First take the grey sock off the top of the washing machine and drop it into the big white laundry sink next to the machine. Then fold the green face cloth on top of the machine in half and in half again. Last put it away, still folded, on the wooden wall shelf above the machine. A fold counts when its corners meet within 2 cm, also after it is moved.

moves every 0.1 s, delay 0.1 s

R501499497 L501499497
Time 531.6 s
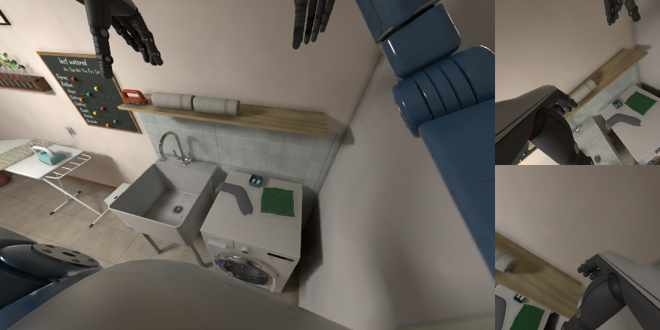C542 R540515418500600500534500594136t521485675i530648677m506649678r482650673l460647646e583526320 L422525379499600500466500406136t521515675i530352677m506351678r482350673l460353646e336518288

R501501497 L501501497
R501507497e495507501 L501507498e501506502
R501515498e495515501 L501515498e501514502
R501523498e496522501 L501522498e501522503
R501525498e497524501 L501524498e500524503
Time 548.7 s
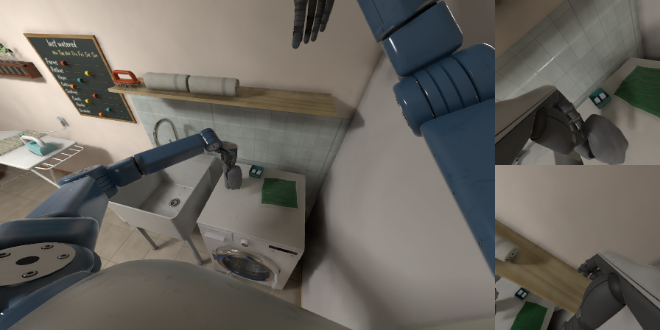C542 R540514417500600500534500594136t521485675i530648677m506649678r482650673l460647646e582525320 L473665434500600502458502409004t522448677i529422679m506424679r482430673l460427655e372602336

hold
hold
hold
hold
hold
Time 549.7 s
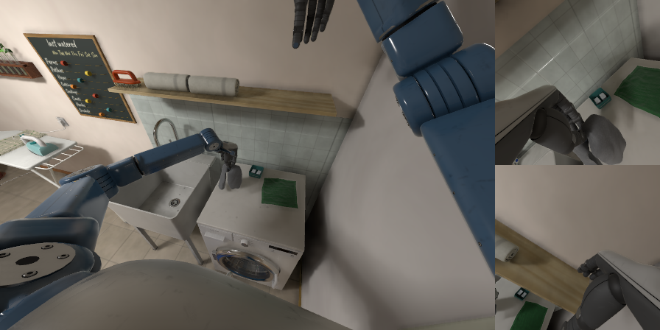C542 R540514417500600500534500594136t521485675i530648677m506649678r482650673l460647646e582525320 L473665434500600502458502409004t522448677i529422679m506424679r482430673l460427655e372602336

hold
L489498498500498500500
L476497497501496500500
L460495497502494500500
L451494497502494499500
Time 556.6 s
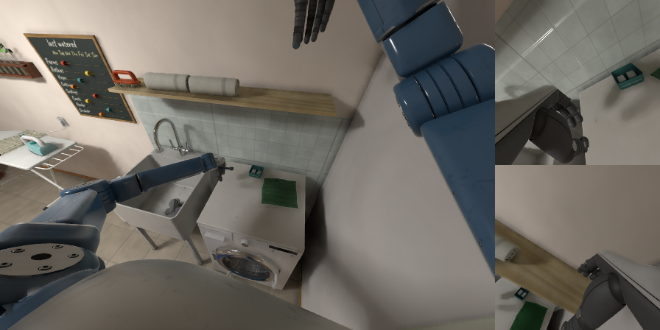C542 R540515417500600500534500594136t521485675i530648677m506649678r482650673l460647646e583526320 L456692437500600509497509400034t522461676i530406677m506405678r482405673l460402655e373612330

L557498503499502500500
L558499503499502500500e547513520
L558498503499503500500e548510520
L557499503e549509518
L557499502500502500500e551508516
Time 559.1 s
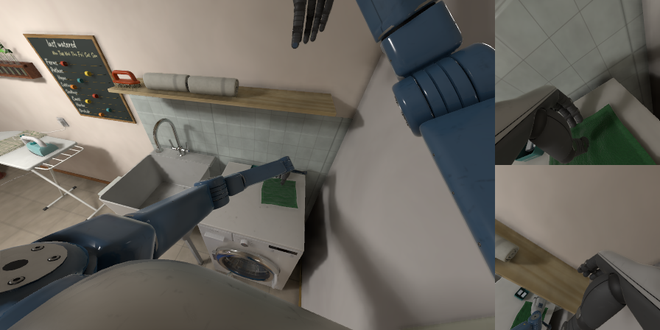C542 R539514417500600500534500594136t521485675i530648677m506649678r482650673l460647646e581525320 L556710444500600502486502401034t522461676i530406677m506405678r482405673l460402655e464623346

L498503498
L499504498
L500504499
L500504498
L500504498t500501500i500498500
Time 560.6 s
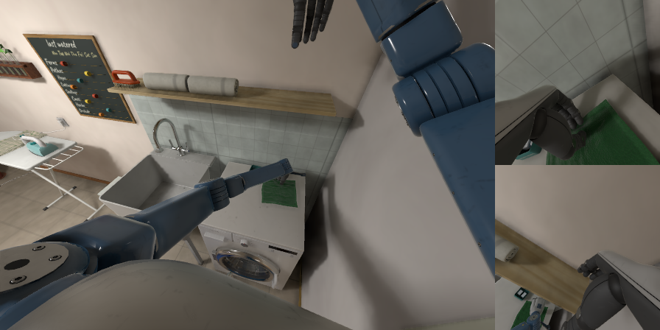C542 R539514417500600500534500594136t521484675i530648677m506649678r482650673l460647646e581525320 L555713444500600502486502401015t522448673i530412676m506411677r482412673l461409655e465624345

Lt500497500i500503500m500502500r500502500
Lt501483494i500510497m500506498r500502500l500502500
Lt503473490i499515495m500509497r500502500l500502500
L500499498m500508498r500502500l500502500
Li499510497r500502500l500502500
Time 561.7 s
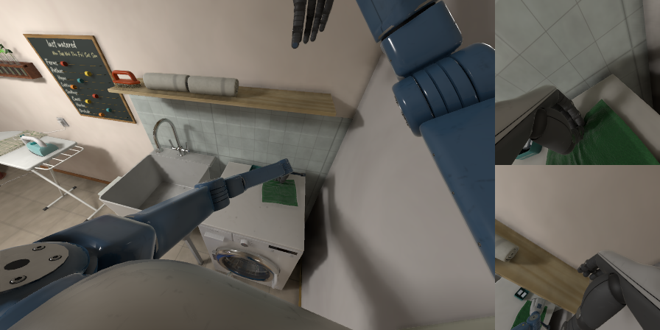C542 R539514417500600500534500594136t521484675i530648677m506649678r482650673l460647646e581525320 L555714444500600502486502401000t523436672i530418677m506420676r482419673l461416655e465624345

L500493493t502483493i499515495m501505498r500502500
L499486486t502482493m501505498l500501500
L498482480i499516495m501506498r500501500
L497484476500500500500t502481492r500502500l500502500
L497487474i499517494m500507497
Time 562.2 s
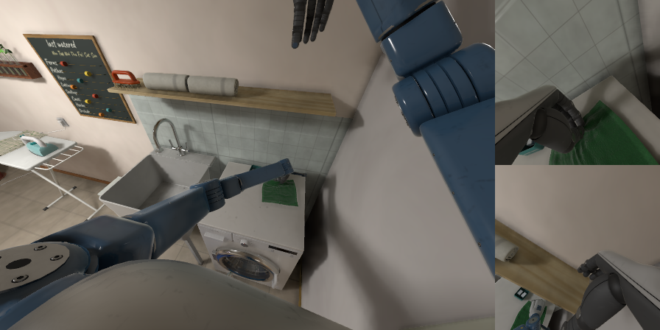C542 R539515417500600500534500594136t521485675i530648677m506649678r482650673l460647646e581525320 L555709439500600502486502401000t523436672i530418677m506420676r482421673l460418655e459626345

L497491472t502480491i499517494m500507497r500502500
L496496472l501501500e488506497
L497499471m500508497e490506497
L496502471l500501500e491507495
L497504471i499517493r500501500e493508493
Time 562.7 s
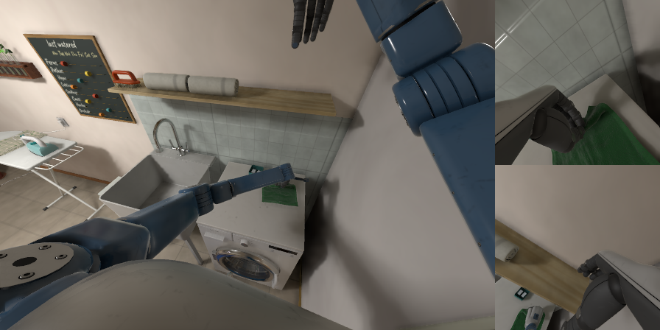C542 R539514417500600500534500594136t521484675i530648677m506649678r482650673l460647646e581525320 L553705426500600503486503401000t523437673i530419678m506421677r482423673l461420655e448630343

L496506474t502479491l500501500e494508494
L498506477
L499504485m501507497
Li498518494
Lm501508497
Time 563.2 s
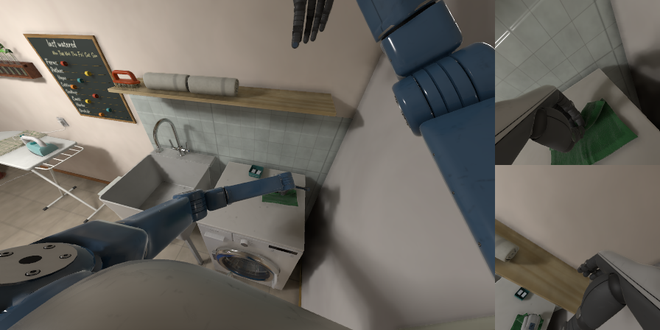C542 R539514417500600500534500594136t521484675i530648677m506649678r482650673l460647646e581525320 L552708415501600503486503401000t523436673i530418678m505421677r482424673l461422655e443635340

hold
Lt502478490i499518493m501508497r500501500l500501500
Lt503477490i499518493
Ll500501500
L500498499r500501500
Li499519493l500501500
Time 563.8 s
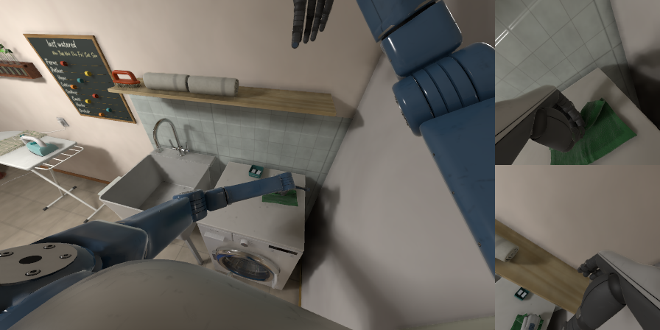C542 R539514417500600500534500594136t521484675i530648677m506649678r482650673l460647646e581525320 L552708415500600502486502401000t523437673i530419678m506422677r482425673l461423655e443635340

L500499500
hold
Lt502476489m500509496
hold
L500498497r500501500
L500498494
L500499491
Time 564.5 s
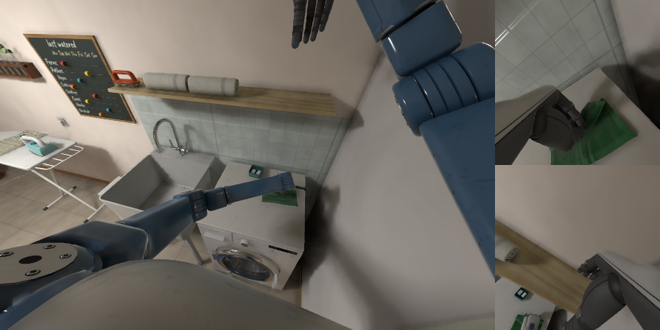C542 R539514417500600500534500594136t521485675i530648677m506649678r482650673l460647646e581525320 L552708415500600502486502401000t523437674i530420678m505423677r482426673l461424655e443635340

L500499491
L500499493t502479491i499517493m501507497r500498500l500499500
Lt500496498i499505497m501497499r500490501l499490501
L500498498t499518502i500490499m501486500r500479501l498485501
Lt498527503i500484499m500481500r501484500l500481500
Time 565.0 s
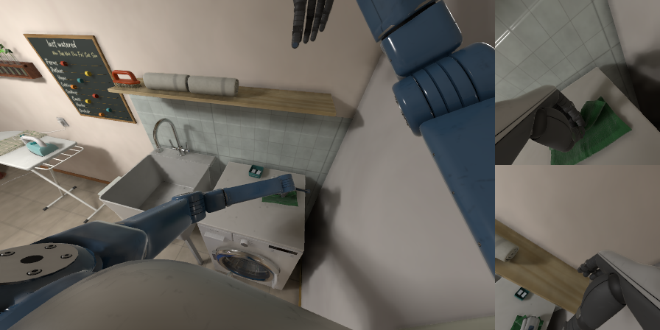C542 R539514417500600500534500594136t521484675i530648677m506649678r482650673l460647646e581525320 L551708412500600502486502401000t523437674i530419678m505422677r482424673l461421655e442636339

Lt499528503i500483501m500484501r500490499l501487499
Lt500514502i500491501m500493501r500493499l501491499
Lt500503500
Lt500499500
L501498501499500500500i500501500
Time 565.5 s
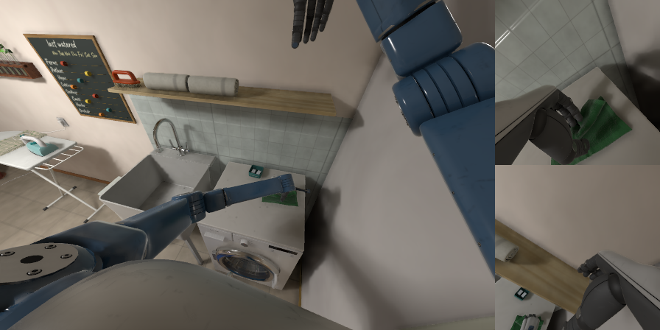C542 R539514417500600500534500594136t521485675i530648677m506649678r482650673l460647646e581525320 L551708412500600502486502401042t521465677i530402678m506403678r482403672l461400655e442636339

L501496506496500500500
L502493511493500501500
L503490514492500501500
L503490513492500501500
L502491511493500501500
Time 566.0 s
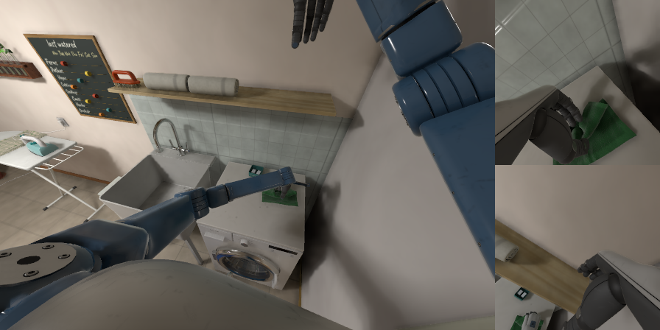C542 R539514418500600500534500594136t521484675i530648677m506649678r482650673l460647646e581525320 L552706416499600493486493401040t521464677i530403678m506403678r482402672l460399655e446632342

L501494507496500501500
hold
hold
hold
L500499498500500500500
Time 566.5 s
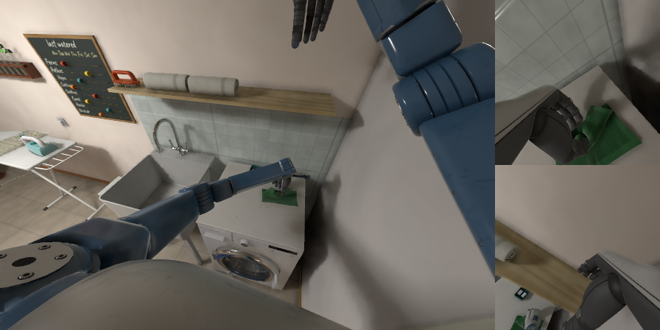C542 R539514417500600500534500594136t521484675i530648677m506649678r482650673l460647646e581525320 L552704419498599486486486402040t521464677i530403678m506403678r482402672l460399655e449629344

hold
hold
L510497503499498500500t500499500i500501500m500501500r500502500l500502500
L519496508498497501500t500495499i500503499m500502499
L530494512497496501500t500499500i500502500m500502500r500501500
L533495515497495501500t500498500m500501500
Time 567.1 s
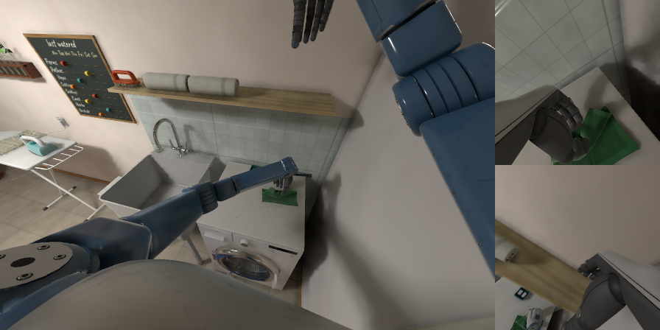C542 R539514417500600500534500594136t521484675i530648677m506649678r482650673l460647646e582525320 L556704420498599484488484402038t521463676i530404678m506404678r482404672l460401655e455628344

L530498512497495500500t500495499i500502500m500501500
L521502508499496500500t500500501i500499500
L511508504t500502500i500499500
L504512500
L499513499t500501500
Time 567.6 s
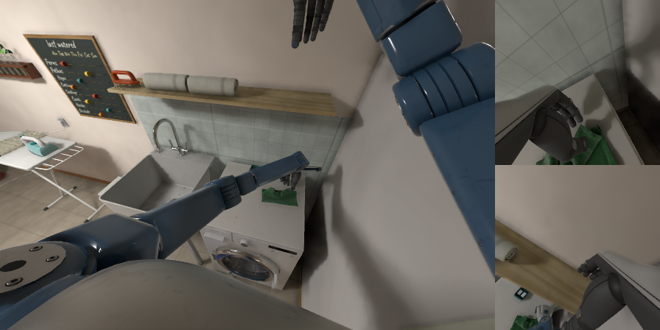C542 R539514417500600500534500594136t521485675i530648677m506649678r482650673l460647646e581525320 L568705426499598478495478403035t521461677i530405678m506405678r482404672l460401655e476620344

L499512499e513495497
L499507499e512494499
Le509496499
hold
Lm500499500
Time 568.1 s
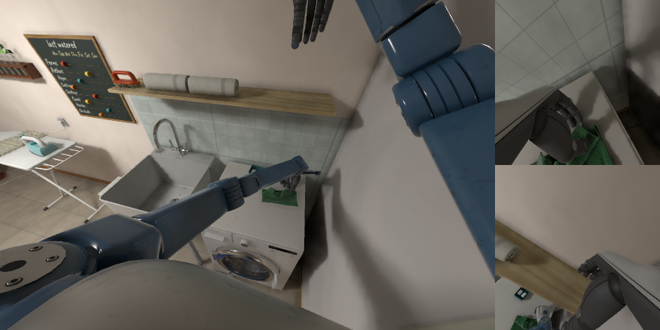C542 R539515417500600500534500594136t521484675i530648677m506649678r482650673l460647646e581526320 L569711426499598479495479402036t521462677i530405678m506405678r482404672l460401655e478621343

hold
hold
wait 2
L499498498
L499498498
hold
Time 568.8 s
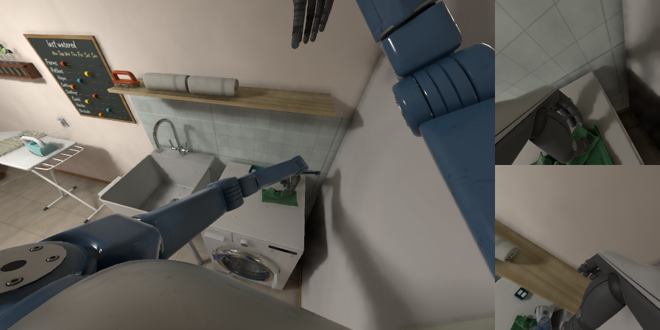C542 R539515417500600500534500594136t521484675i530648677m506649678r482650673l460647646e581525320 L568711426499598480495480402036t521462677i530405678m506404678r482404672l460401655e478621343

hold
L499500498
L500501498t500498500i500502500m500502500r500501500l501502500
Lt500495500i500505500m500505500r500504500l501505500
Lt500495500l500505500
L499498499t500495500i500505500m500505500r500504500l500505500
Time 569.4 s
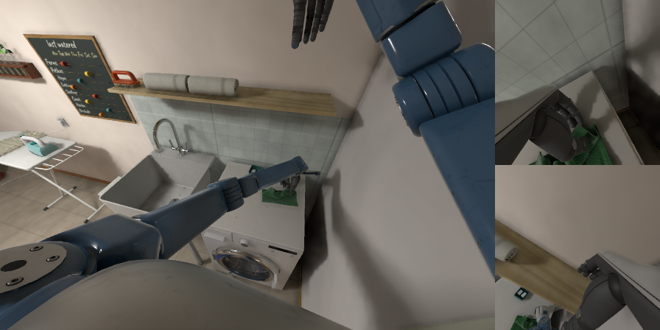C542 R539515417500600500534500594136t521485675i530648677m506649678r482650673l460647646e581525320 L568712426499598479495479402030t521459677i530408678m506408678r482406672l461405655e478621342

Lt500496500i500505500m500505500r500504500l500505500
Lt500496500i500505500m500505500r500504500l500505500
Lt500496500i500505500m500505500r500504500l500505500
Lt500495500i500505500m500505500r500504500l500505500
Lt500495500i500505500m500505500r500504500l500505500
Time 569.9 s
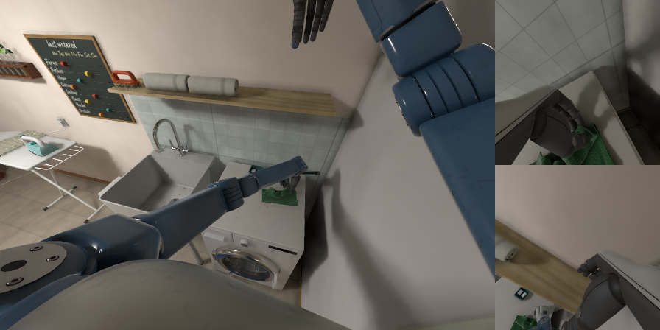C542 R539515417500600500534500594136t521484675i530648677m506649678r482650673l460647646e581525320 L568712426499598480495480402016t522453677i530416678m506415678r482412672l461413655e478621343

Lt500495500i500505500m500505500r500504500l500505500
Lt500495500i500506500m500505500r500504500l500505500
Lt500495500i500506500m500505500r500504500l500505500
Lt500494500i500506500m500505500r500504500l500505500
Lt500493499i500507499m500506499r500504500l500505500
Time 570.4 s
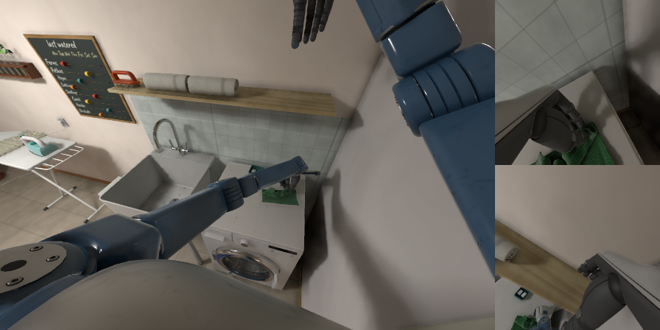C542 R539515417500600500534500594136t521484675i530648677m506649678r482650673l460647646e581525320 L568712426499598480495480402003t522447677i530423679m506423678r482419672l461421655e478621343

Lt500496499i500508499m500506500r500504500l500505500
Lt500495498i499504498m500503499r500505500l500504500
Lt501482495i499510497m500504498r500507500
Lt503469489i498515494m501507496r500507500
L500497497t504461484i498521491m501510495
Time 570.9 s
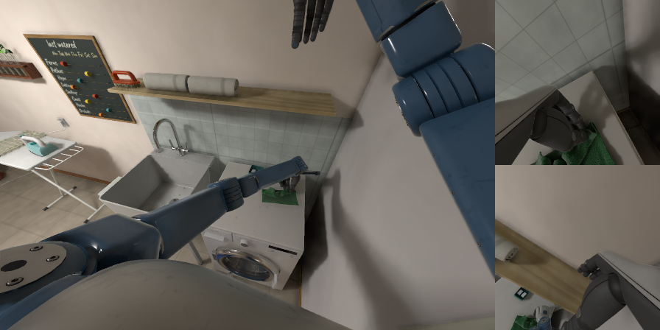C542 R539515417500600500534500594136t521484675i530648677m506649678r482650673l460647646e581525320 L568712426499598480495480402000t521446678i530426679m505426679r482427673l460427655e478621343

L502491490
L503485482
L504484476506500500500
L504488474511500500500
L505494472515500500500
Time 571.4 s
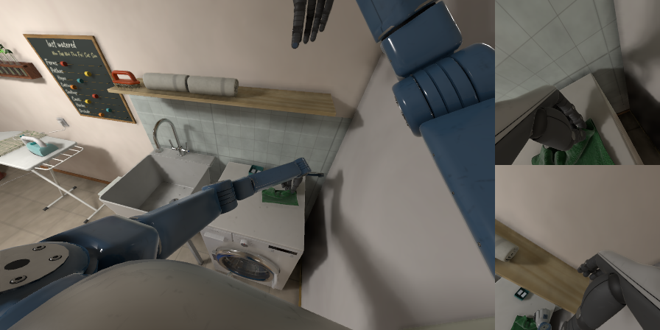C542 R539515417500600500534500594136t521485675i530648677m506649678r482650673l460647646e581525320 L569706420499599486495486401000t521444677i531426679m505425679r482430673l460427655e472624342

L506500471515500500500
L507505470510501500500e495513491
L506509473
L505510477500500500500
L505510480
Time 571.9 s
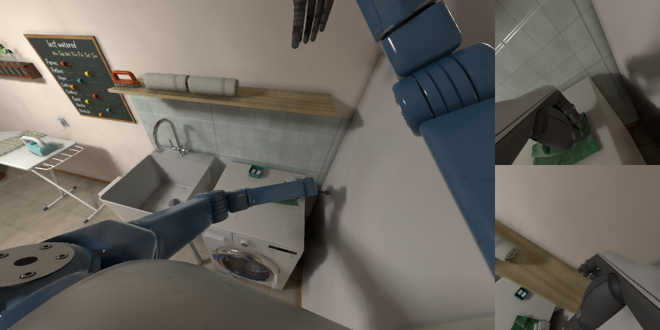C542 R539514417500600500534500594136t521484675i530648677m506649678r482650673l460647646e581525320 L572708407500600504495504400000t521443677i531426679m505425679r482430673l460427655e464633338

L503505487
hold
hold
hold
hold
L500499499
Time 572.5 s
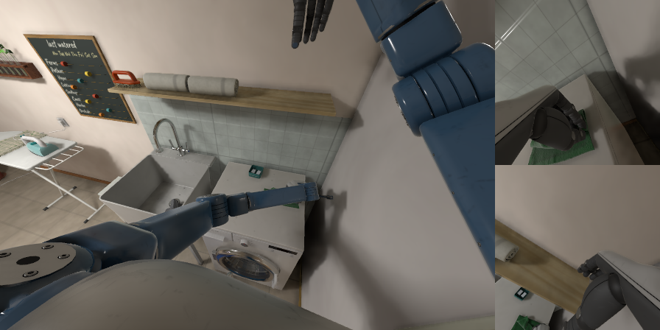C542 R539514417500600500534500594136t521484675i530648677m506649678r482650673l460647646e581525320 L574710403500600503495503400000t521443677i531426679m505425679r482430672l460427655e465635336

hold
L500500499
hold
L500499499
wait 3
Lt504468487i497517493m501508495r500498500l500498500
Lt503486494i498504497m501499497r499490501l499492500
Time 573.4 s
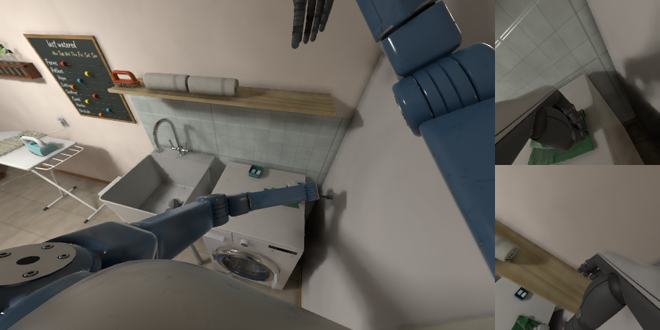C542 R539514417500600500534500594136t521484675i530648677m506649678r482650673l460647646e581525320 L574710403500600503495503400000t521443677i531426679m505425679r482430672l460427655e465635336

Lt501506499i498491499m500489499r500487500l500483501
Lt501514500i499485501m500486500r500482501l500487500
Lt501517501i499484500m500487501r501490499l500491500
Lt500511500i500491499m500494500r500493500l501494499
Lt500503500i500498499m500499500
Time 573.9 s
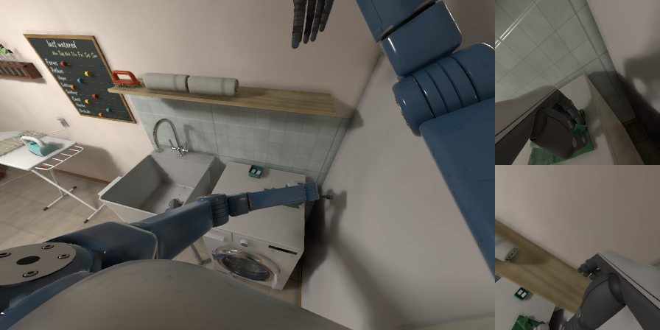C542 R539514417500600500534500594136t521484675i530648677m506649678r482650673l460647646e581525320 L574710403500600503495503400026t521457677i529410679m506409678r483412672l460410655e465635336

hold
L500499495m500501500r500499500
L499498487i500501500
L498498480
L497498477
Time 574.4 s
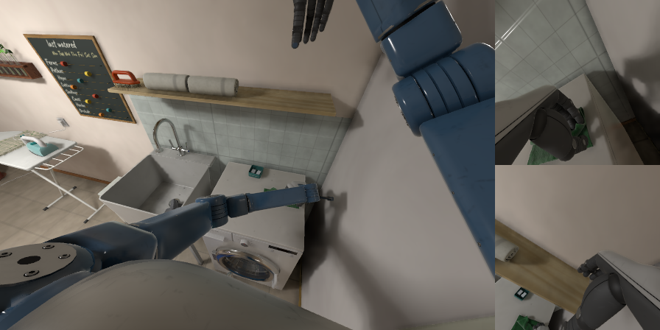C542 R539514417500600500534500594136t521484675i530648677m506649678r482650673l460647646e581525320 L573710400500600503495503400027t521458676i530410678m506410678r482409673l461407655e464636335

L496493480t500503500i500496500m500496500r500496500l500496500
L495484486t500504500i500495500m500495500r500495500l500495500e495497504
L493477497t500504500
L489475506499502501500
L482480516496506501500
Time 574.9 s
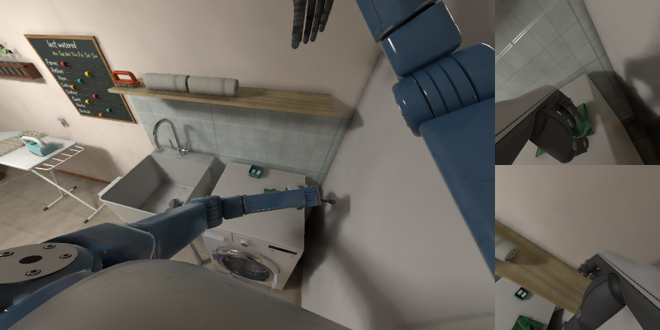C542 R539514418500600500534500594136t521484675i530648677m506649678r482650673l460647646e581525320 L571704394500600504495504400035t521462677i530405678m506405678r482404673l461402655e459637336

L476487525494510502500
L470495532493513502500e474482519
L467497535493515502500
L466498536492515502500
L467498536492514501500
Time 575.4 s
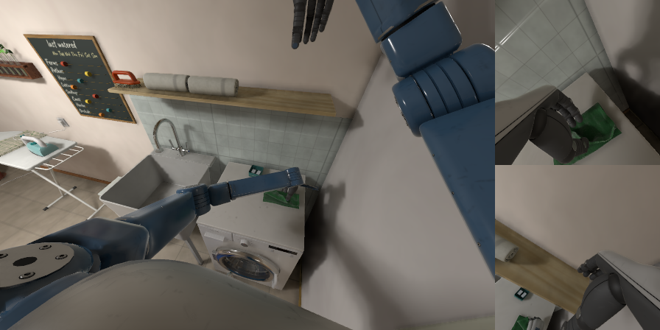C542 R539515418500600500534500594136t521484675i530648677m506649678r482650673l460647646e581526320 L557700408496600494474493404036t521462677i530405678m506405678r482404673l461402655e447630343

L468499535493514501500
L469498534494514501500
L473498529495512501500e495483512
L479498521496508501500e500486510
L487498513498505500500
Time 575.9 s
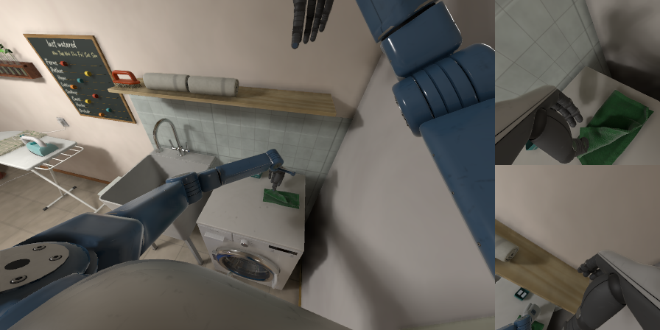C542 R539515417500600500534500594136t521484675i530648677m506649678r482650673l460647646e582526320 L543700423491598484453481414036t521462677i530405678m506405678r482404673l461402655e438622350

hold
hold
hold
hold
L503507497500500501500
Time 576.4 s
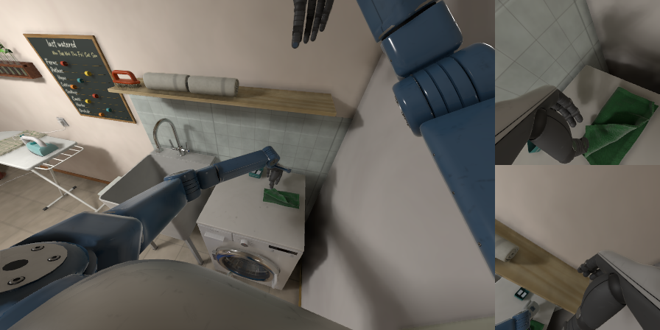C542 R539514417500600500534500594136t521484675i530648677m506649678r482650673l460647646e582525320 L539700426490598482449480416036t521462677i530405678m506405678r482404673l461402655e437619351

L505514496
L505518495500499501500
L503515497
L502514497
L501511498
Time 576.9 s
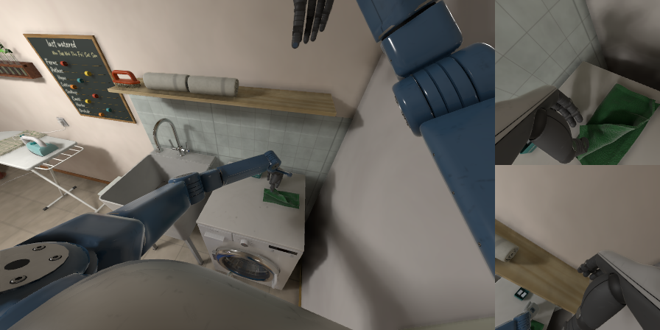C542 R539514417500600500534500594136t521484675i530648677m506649678r482650673l460647646e581525320 L541707425489598482450479416036t521462677i530405678m506405678r482404673l461402655e440622350

L500507498
hold
hold
Lt500497500i500501500m500502500r500502500l500501500
Lt500494500i500505500m500505500r500505500l500504500
Lm500505500r500505500
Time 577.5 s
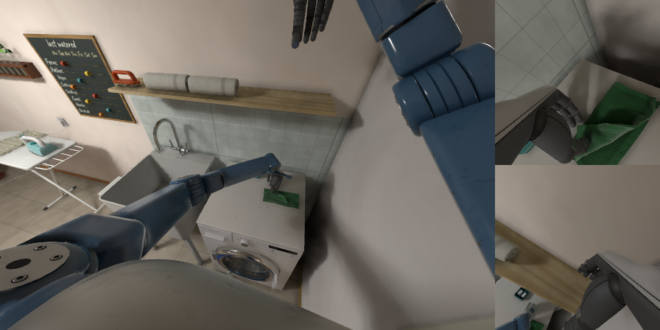C542 R539514417500600500534500594136t521485675i530648677m506649678r482650673l460647646e581525320 L541710425489598482450479416035t521462677i530405678m506405678r482405673l461402655e442623349

Lt500495500i500505500m500505500r500505500l500505500
Lt500496500i500505500m500505500r500505500l500504500
Lt500496500i500505500m500505500r500505500l500504500
Lt500496500i500505500m500506500r500505500l500504500
Lt500496500i500505500m500506500r500505500l500504500
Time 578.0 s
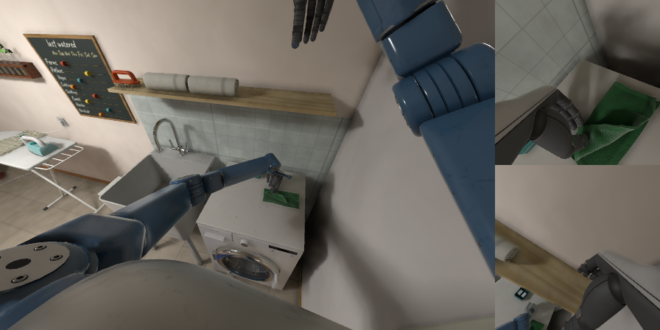C542 R539514417500600500534500594136t521484675i530648677m506649678r482650673l460647646e581525320 L541710425489598482450479416019t521454677i530413678m506414678r482413673l461409655e442623349

Lt500496500i500505500m500506500r500505500l500504500
Lt500496500i500505500m500506500r500505500l500504500
Lt500496500i500505500m500506500r500505500l500504500
Lt500496500i500506500m500506500r500505500l500504500
Lt500496500i500506500m500506500r500505500l500504500
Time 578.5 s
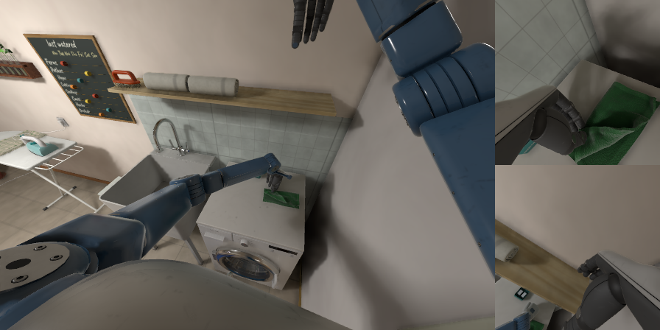C542 R539514417500600500534500594136t521484675i530648677m506649678r482650673l460647646e581525320 L541710425489598482450479416004t522448677i530421678m506423678r482421673l461415655e442623349

Lt500495500i500506500m500506500r500506500l500504500
Lt500495500i500507499r500506500l500504500
Lt500494499l500505500
Lt500492499l500505500
Lt500490497i499508498m500502499l500505500
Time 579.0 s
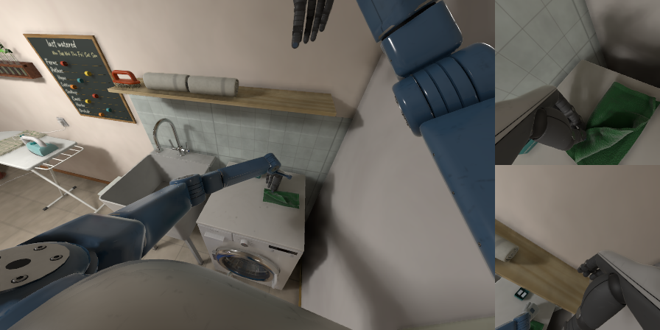C542 R539514417500600500534500594136t521484675i530648677m506649678r482650673l460647646e581525320 L541710425489598482450479416000t521445678i530426679m506431678r482430673l461422655e442623349

Lt502478492i499514495m501505497
Lt504468486i498519492m501508495
L499497498t505466485i497520492m501509495
L495492493
L491488488501500499500i499521491
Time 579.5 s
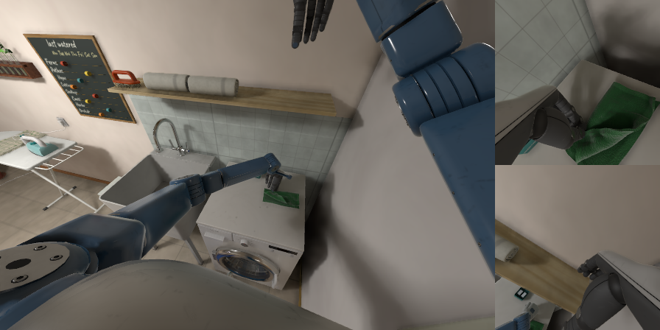C542 R539514417500600500534500594136t521484675i530648677m506649678r482650673l460647646e581525320 L541710425489598482450479416000t520440676i529428678m506431678r482430673l461427655e441623349

L489489484506500497500
L487493483510500494500
L487498482512501493500i493517492
L486502482512501492500i492515493e465513484
L487506481508500494500i494517493e472510486
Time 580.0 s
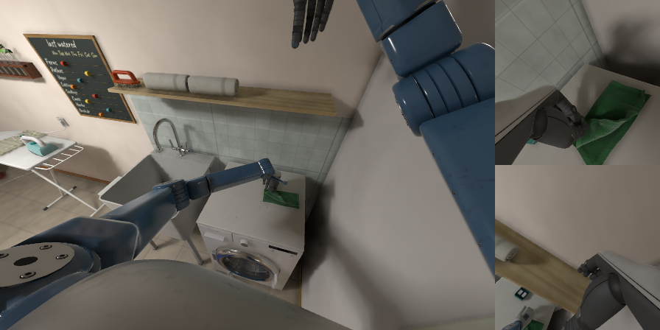C542 R539514417500600500534500594136t521484675i530648677m506649678r482650673l460647646e582525320 L535706419496600495449494414000t520437675i534431678m506430678r482430673l461427655e424627344

L487509482504500497500t503504501i500498499m500497499r500496500l500496500
L489510484t506471487i497519492m501510495r500500499l500499500
L490509486i497521492m501511495r500501500l500501500
L494505492m501512495r500502500
L498501496
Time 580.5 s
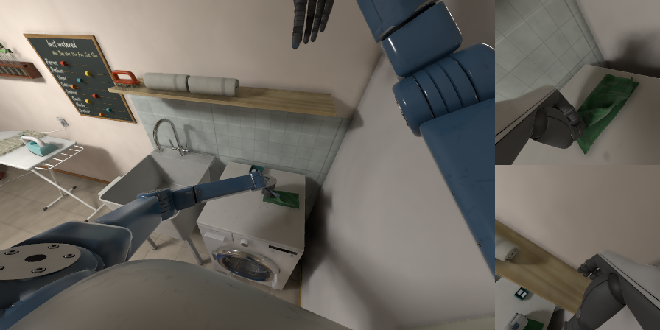C542 R539515418500600500534500594136t521484675i530648677m506649678r482650673l460647646e582526320 L530710412501600504449504414000t518436675i529427679m505428678r482429672l460425655e412632338

hold
hold
hold
hold
hold
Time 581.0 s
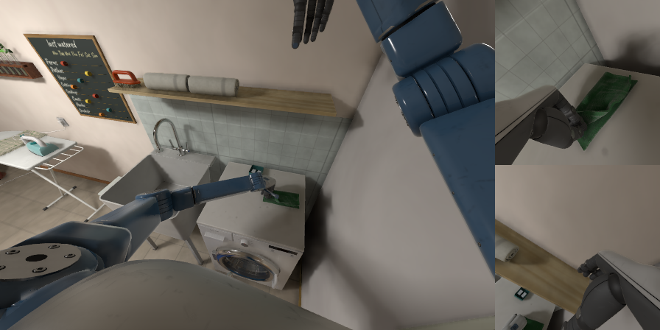C542 R539514418500600500534500594136t521485675i530648677m506649678r482650673l460647646e582525320 L529711411501600503449503414000t519436675i532430678m505429678r482430673l461427655e412632338

hold
hold
hold
hold
hold
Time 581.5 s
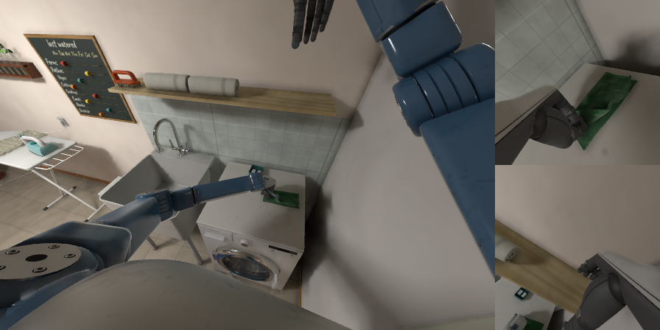C542 R539514418500600500534500594136t521484675i530648677m506649678r482650673l460647646e582525320 L529711411501600503449503414000t519436675i532430678m505429678r482430673l461427655e412632338

hold
hold
hold
hold
hold
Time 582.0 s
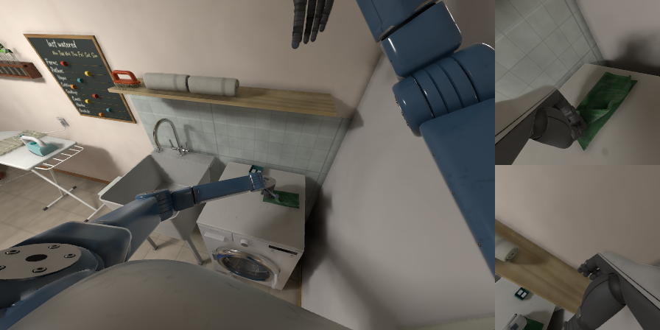C542 R539514418500600500534500594136t521484675i530648677m506649678r482650673l460647646e582525320 L529711411501600503449503414000t519436675i532430678m505429678r482430673l461427655e412632338

hold
hold
hold
hold
hold
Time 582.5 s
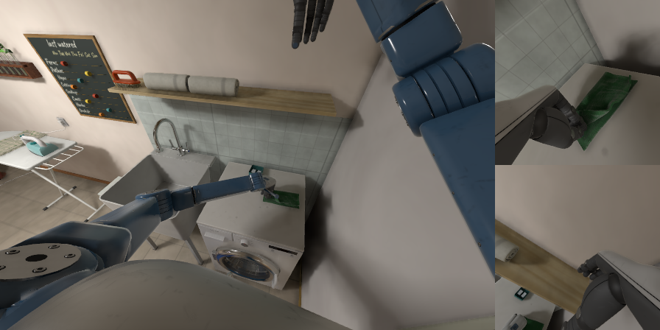C542 R539514418500600500534500594136t521484675i530648677m506649678r482650673l460647646e582525320 L529711411501600503449503414000t519436675i532430678m505429678r482430673l461427655e412632338

hold
hold
hold
hold
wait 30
L500490498t506471487
